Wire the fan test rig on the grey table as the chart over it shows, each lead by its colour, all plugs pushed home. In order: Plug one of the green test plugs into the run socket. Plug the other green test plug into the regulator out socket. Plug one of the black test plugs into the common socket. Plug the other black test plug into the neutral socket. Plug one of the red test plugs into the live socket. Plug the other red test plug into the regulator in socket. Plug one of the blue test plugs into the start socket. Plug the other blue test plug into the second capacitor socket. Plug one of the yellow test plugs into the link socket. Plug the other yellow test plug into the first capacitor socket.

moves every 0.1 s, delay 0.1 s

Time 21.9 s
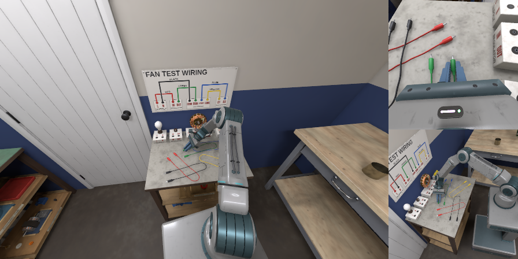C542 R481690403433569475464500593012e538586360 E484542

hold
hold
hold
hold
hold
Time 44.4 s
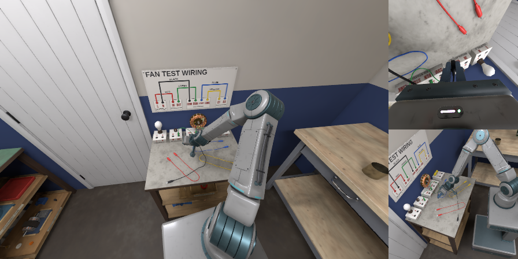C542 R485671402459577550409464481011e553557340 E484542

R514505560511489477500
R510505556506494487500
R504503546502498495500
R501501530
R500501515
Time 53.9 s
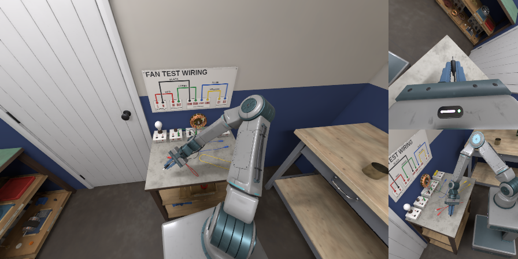C542 R458670355427566484437442552011e559568346 E484542

R484495546545495500500
R483500547541492490500
R483503547536490481500
R484505544530488475500
R486505541526487473500
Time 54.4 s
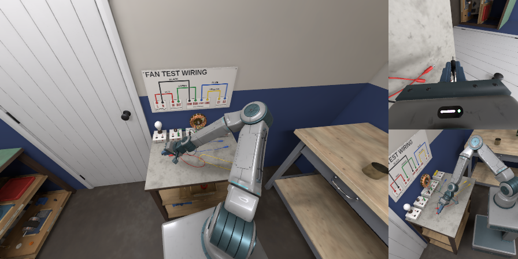C542 R449668378430567524429430487011e556573349 E484542

R488505541523487473500
R489506543522486473500
R488505547520487475500
R486505557517489480500
R487506562514492486500
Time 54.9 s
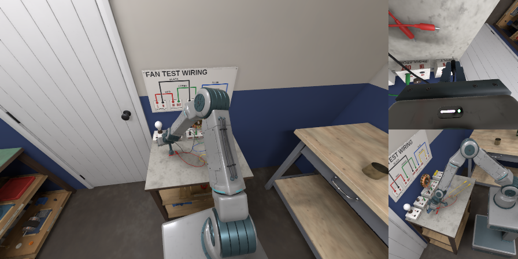C542 R442671401456580541417481447011e511556342 E484542

R491506555508496493500
R494504542
R497502525
R499502512
hold
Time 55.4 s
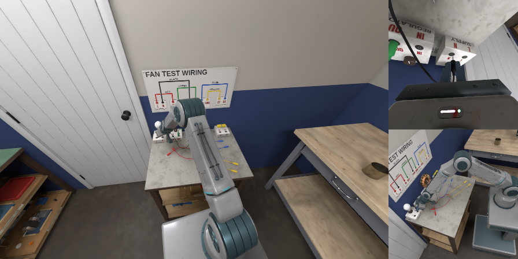C542 R437673426462579548420498439011e496567345 E484542

R501500501
hold
R500500500500500499500
hold
hold
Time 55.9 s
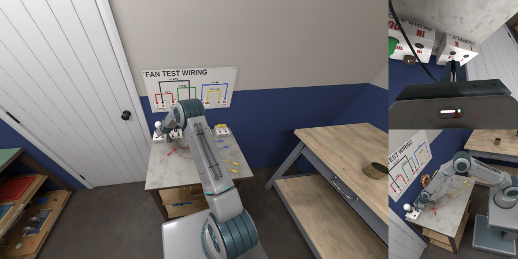C542 R437673427462579548420499440011e496568345 E484542

hold
R500501500
R500502498501500499500
R501504498
R500505498
R501506499500500499500
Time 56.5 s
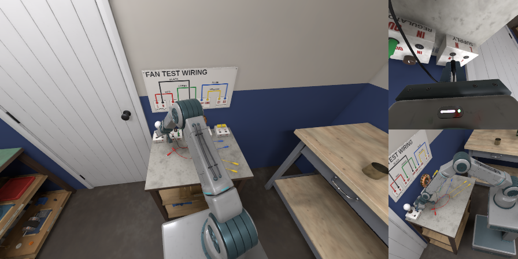C542 R437673427463579549420500440011e495568345 E484542

R500506500
R500506500
R501507499
R501508499
R501509499
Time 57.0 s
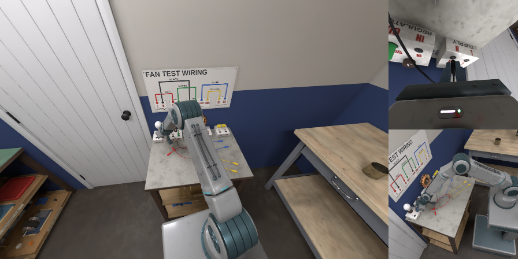C542 R437676427463579550420501440011e494569345 E484542

R501509499
R501511499
R500512499
R500514499
hold
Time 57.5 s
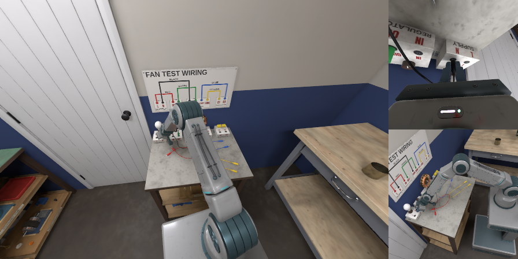C542 R437678427463578550420501440011e494571347 E484542

R500501500499500500500
hold
R500501500499500499500
hold
hold
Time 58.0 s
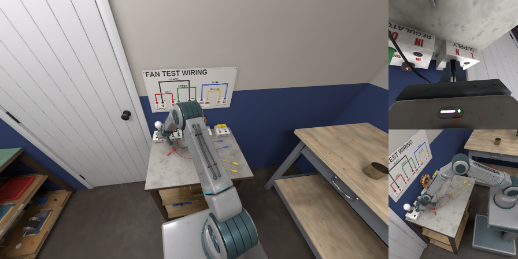C542 R437678427463578550420501440011e494571346 E484542

hold
R501500499499500500500
R501499499
hold
hold
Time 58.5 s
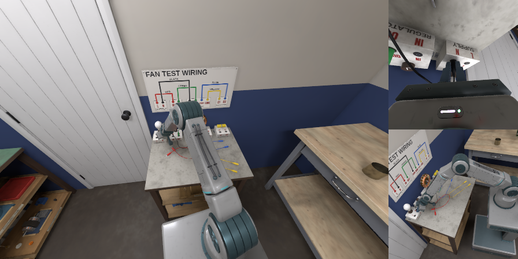C542 R437678426463579550420501440011e494571346 E484542

R500499500500500500500
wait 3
R500499499500500500517
hold
R501499499499500499500
hold
R500501500500500500500
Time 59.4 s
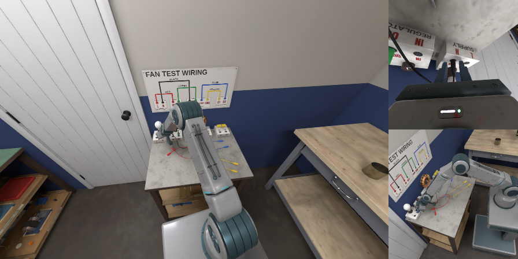C542 R437678426463579549420501440028e494571346 E484542

hold
hold
hold
R504492493
R510484486499501501500
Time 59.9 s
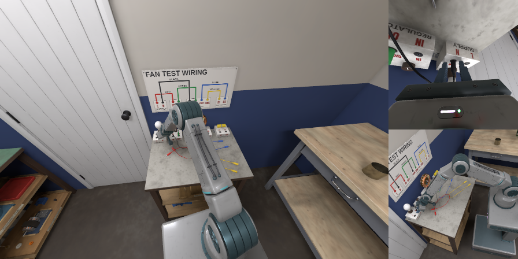C542 R437678426463579549420501440028e494571346 E484542

R518475475495504505500
R524473468489507510512
R522479472484511517500
R516488480482514524500
R511494485480514528500
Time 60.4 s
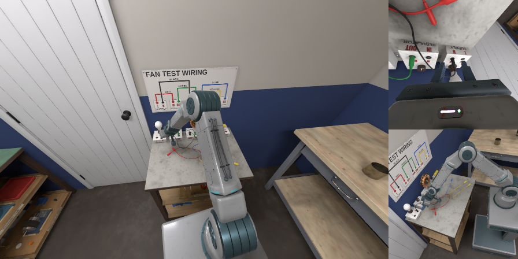C542 R446667414457580542416481449040e511558343 E484542

R511495486479513531500
R511495486476513531500
R512496486470513527500
R510501484464510520500
R508506484459508507500
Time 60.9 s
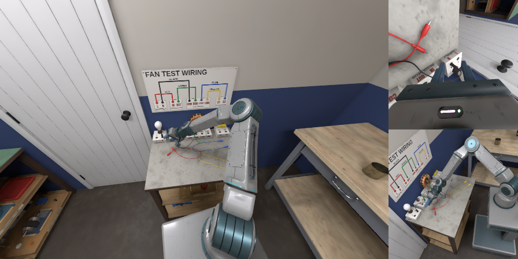C542 R452665405429566525431428491040e552574351 E484542

R507509486456506494500
R505507489457505485500
R505508490459506479500
R505510492461508477500
R503513492465509478500
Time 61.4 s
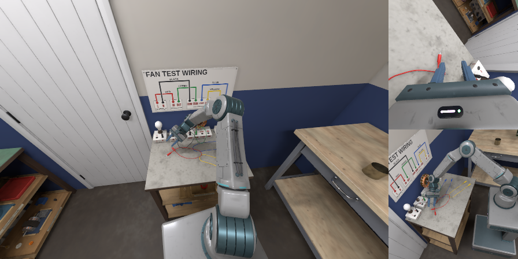C542 R456668398437575481428453551040e528569352 E484542

R502518492472508482500
R501519493480506488500
R500514495490504495500
R499508498
R500503499500500500500
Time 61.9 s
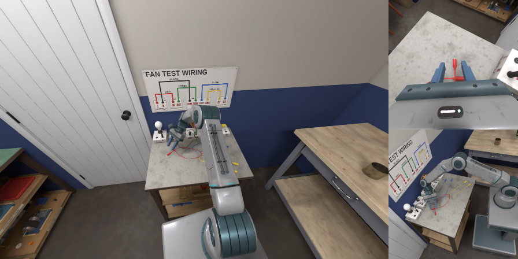C542 R457676395454575453429501571040e514582357 E484542

hold
hold
hold
R498505498501501500484
R495511496501502500500
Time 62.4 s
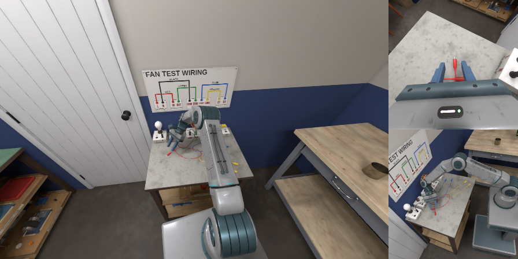C542 R456677395454575453430501571040e513582358 E484542

R492519495501502500500
R493524495501502500500
R495524496
R497518498
R498511499
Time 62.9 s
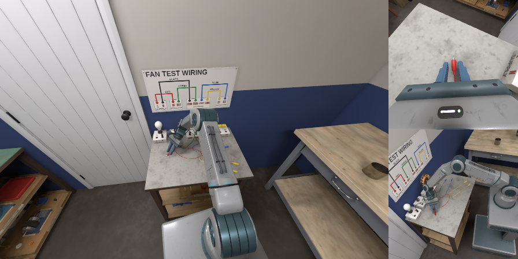C542 R453688392452576455432500573024e512586359 E484542

R499506500
R500502500
R500501500500500500476
hold
hold
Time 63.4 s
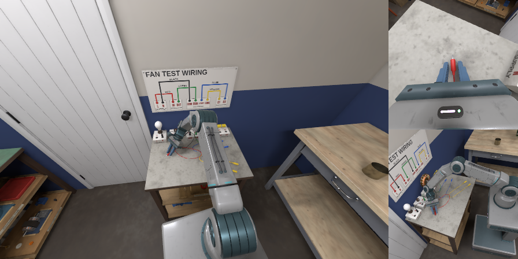C542 R453690392452576456432500573011e511589360 E484542

hold
hold
hold
hold
R500490499
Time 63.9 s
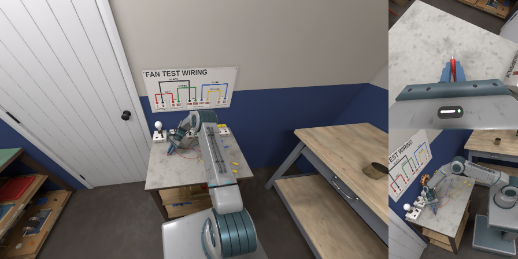C542 R453690393452576456432500573011e511589360 E484542

R499478500502499501500e506483495
R494464502512496506500
R490458503523492512500
R488465503533491517500
R488477504540491521500
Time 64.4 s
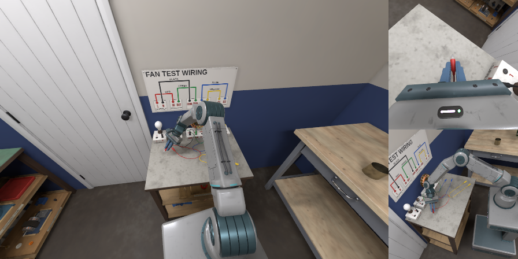C542 R450675393446578470428475565011e516576355 E484542

R487486505543492520500
R487489506545493517500
R484492509547493510500
R483492513547494502500
R480495516544492490500
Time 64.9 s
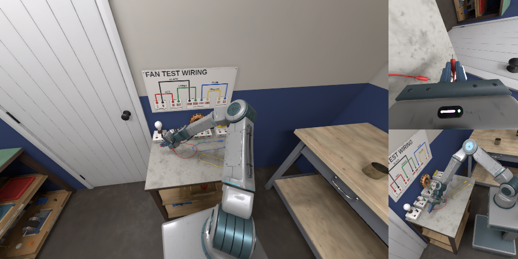C542 R442669396426565520436424508011e546576354 E484542

R479500517540489479500
R479505518535487472500
R481507521531486469500
R482506530529487470500
R481505539528489473500
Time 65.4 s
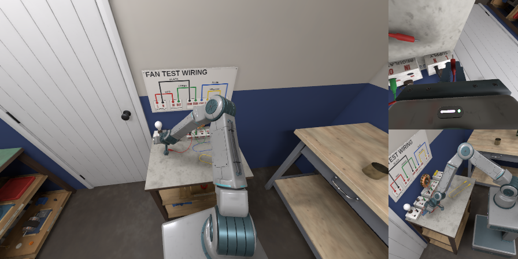C542 R432670406445568549419470450011e525570353 E484542

R484505543519493483500
R488503541508498493500
R495503530
R497502516
hold
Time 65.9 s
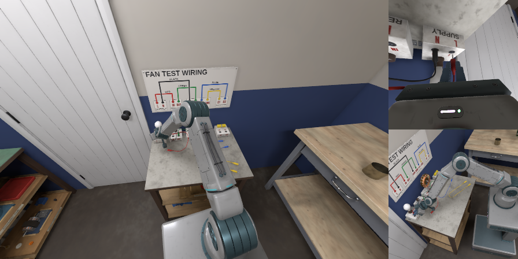C542 R426672425454565560420499440011e500572349 E484542

R500500501
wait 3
R500501500
R500503500501500499500
R500505499501500498500
R499506499
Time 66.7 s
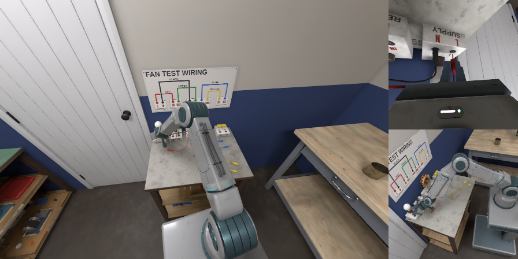C542 R426673426454565560420500440011e499573349 E484542

R500506500
R501506501
R500505500
R500507500
R500508500
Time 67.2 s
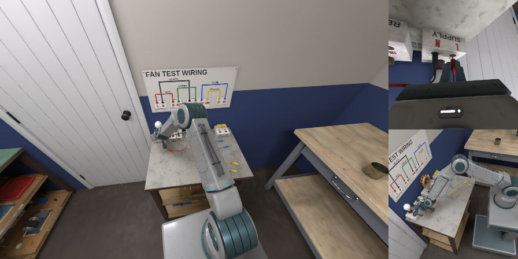C542 R425675425455566561420501440011e498574350 E484542

R500509500
R500509500
R500511500
R500513500
R500514500
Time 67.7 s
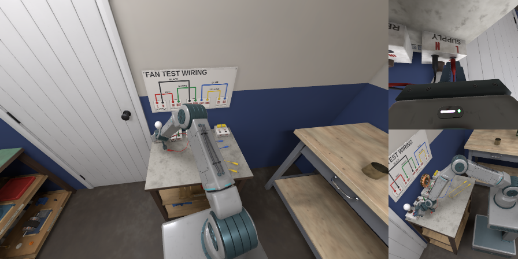C542 R425677426455565562420501440011e498576351 E484542

hold
hold
hold
R500505500
R500500500
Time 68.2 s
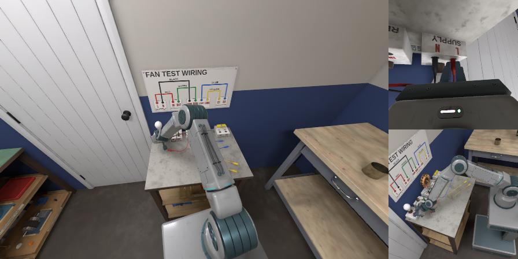C542 R425678426455564562420501440011e499577352 E484542

hold
hold
R500499500500500500517
hold
hold
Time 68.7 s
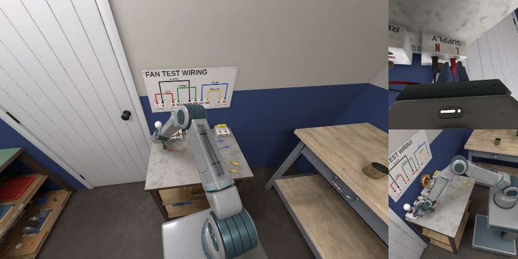C542 R425677425455566561420501440028e498576351 E484542

hold
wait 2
R506493493
R512485486499500501500
R522477477495504506500
R529474472490509513512
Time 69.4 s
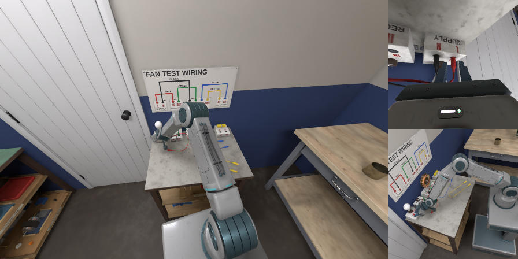C542 R428674422455566560420500440028e501572349 E484542

R529479475483515521500
R524487481477519527500e568504510
R520493486474522530500
R519495488472523530500
R518497489470522529500
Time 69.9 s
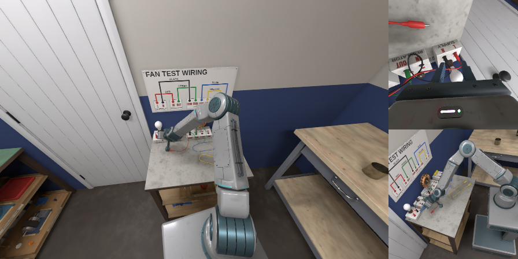C542 R441666410446566553416453472040e531568351 E484542

R517500489469522528500
R517502490468522526500
R516503491467520525500
R514505492465519523500
R513507492464519521500
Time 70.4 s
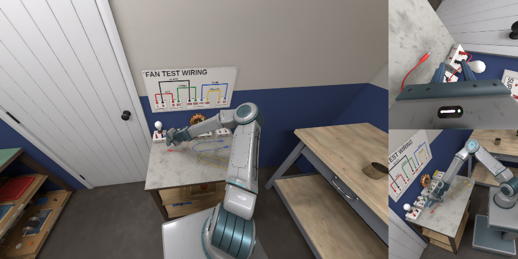C542 R451666405433563540451423541040e557580353 E484542

R511508493463518519500
R510510494461518518500
R508512495461517516500
R506514495463516513500
R504515496469513510500
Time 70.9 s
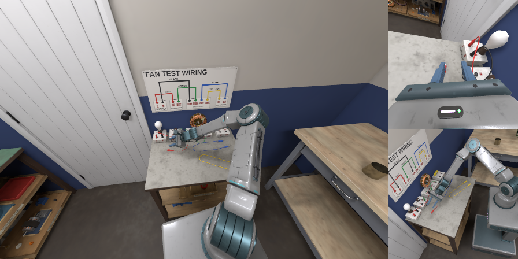C542 R456670401422560521497464593040e557578352 E484542

R502516497477510507500
R500514499487506503500
R499510500
hold
R500502500500500500500
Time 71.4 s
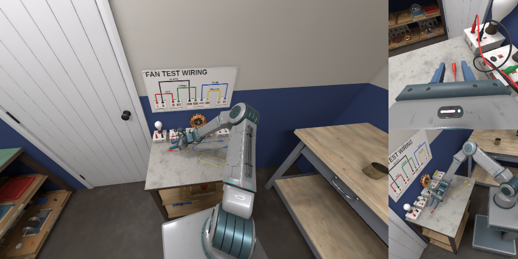C542 R457677401419557512515500599040e551580355 E484542

hold
hold
hold
R496504500500499500484
R492509501
R489516502500498500500
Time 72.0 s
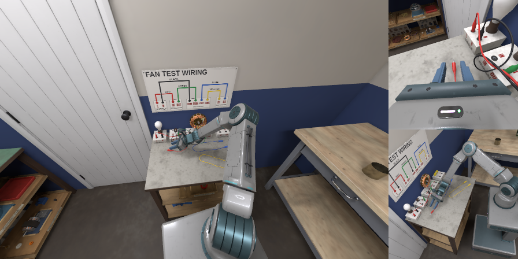C542 R457678401419557512515500599024e550581355 E484542

R490521502
R493521501500499500500
R496518500
R499511500
R500505500
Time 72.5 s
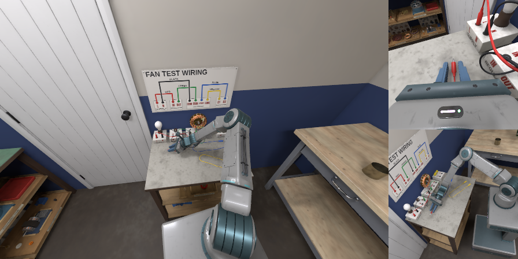C542 R452688401418557510512500599024e547590359 E484542

R500502500
hold
hold
R500500500500500500476
hold
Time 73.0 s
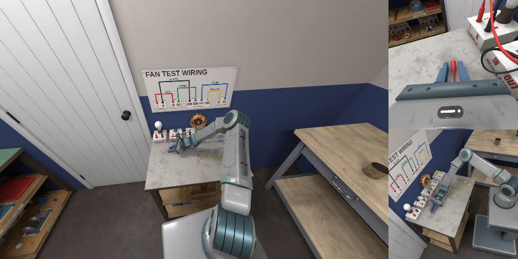C542 R452690402418557510512500599024e547591360 E484542

hold
hold
hold
hold
R501488498
R501475497502499499500
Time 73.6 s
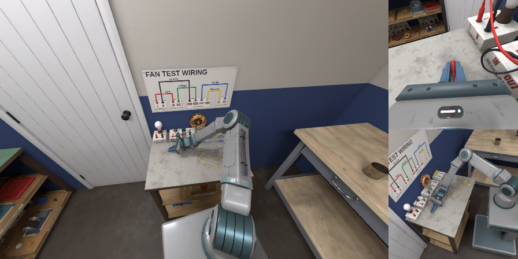C542 R452690402418557510512500599011e547591360 E484542

R502458497510496496500
R502448498519492493500
R503450501529489489500
R503460504538486486500
R503469508542484483500
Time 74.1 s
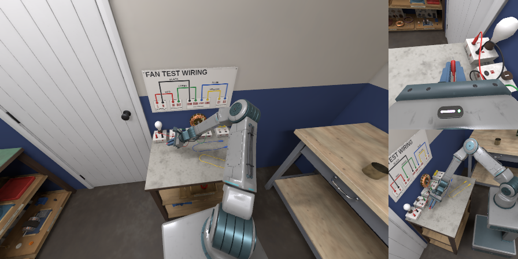C542 R453669401423561518501473596011e550573352 E484542

R504473511542483481500
R503477512539483478500
R503481513536482474500
R502487514532480469500
R502492515527479466500
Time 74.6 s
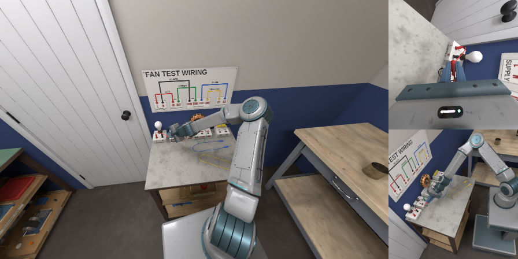C542 R455655406437565543454425547011e555567346 E484542

R502496514520480468500
R503498512514482471500
R503500512511483473500
R502502513510482473500
R502505514510481472500
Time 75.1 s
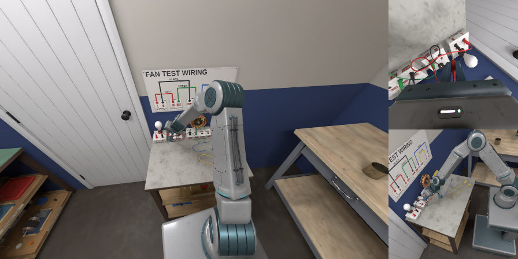C542 R456653413459577550411454497011e518547334 E484542

R502514519509481473500
R502528527509482475500
R502539529506488482500
R501541524503495492500
R501532515
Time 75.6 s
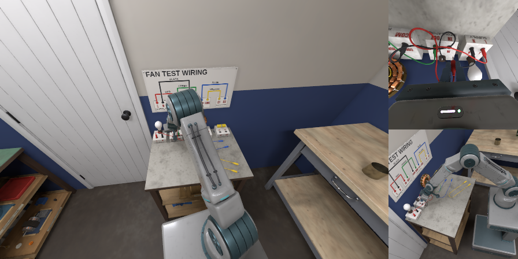C542 R457663425478582552407499463011e492556333 E484542

R501520507
R500509502
R500503500
hold
hold
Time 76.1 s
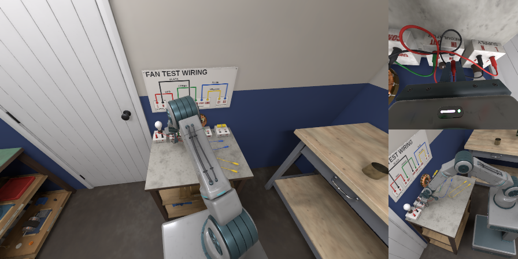C542 R457672429479582553407501462011e491563340 E484542

hold
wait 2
R500501500
R501503500
R501505501500500499500
R501505500
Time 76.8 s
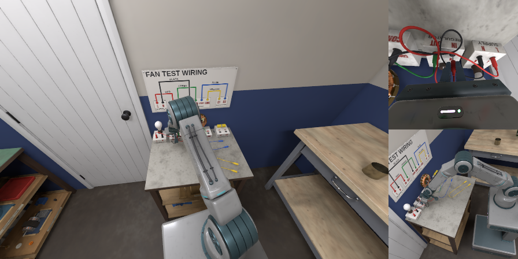C542 R457673429479582553407501462011e491564340 E484542

R500505500
R500506500
R500506500
R500507500
R500508500
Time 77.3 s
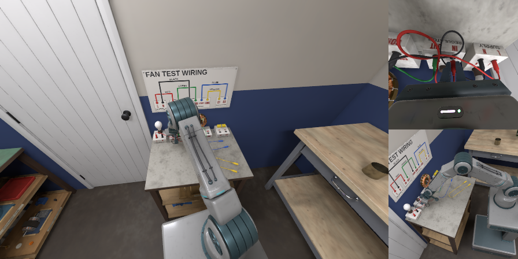C542 R457676429480582553407501462011e490565341 E484542

R500510500499500500500
R500509500
R500511500
R500513500
R500514500
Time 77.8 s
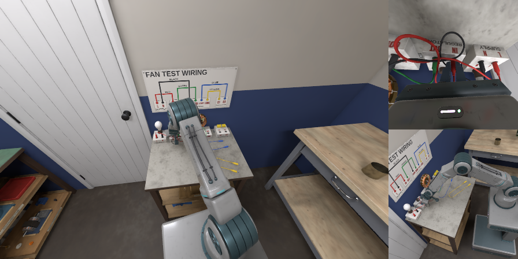C542 R457678430479582554407501462011e491566342 E484542

R500501501500500500500
hold
hold
R500501501499500500500
hold
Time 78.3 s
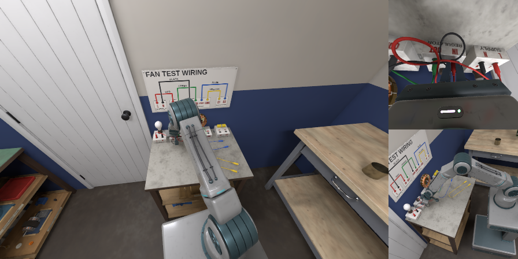C542 R457678429479582554407501462011e491567342 E484542

hold
R500500500
R500499500
hold
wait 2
R500499500500500500517
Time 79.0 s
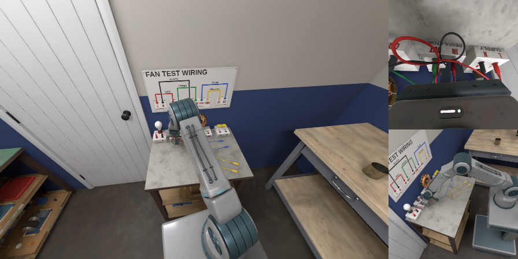C542 R457678429479582553407501462011e491567342 E484542

R500500500
hold
hold
hold
hold
R503491496
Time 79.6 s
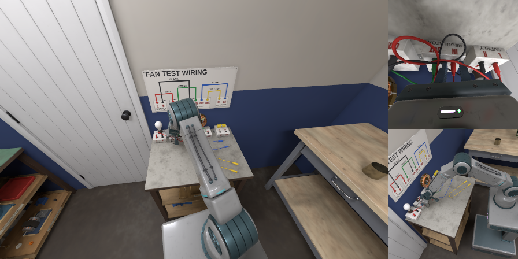C542 R457678429479582553407501462028e491567342 E484542

R506479491
R513462483
R522451478
R535448477499499499500
R546453480499498496512
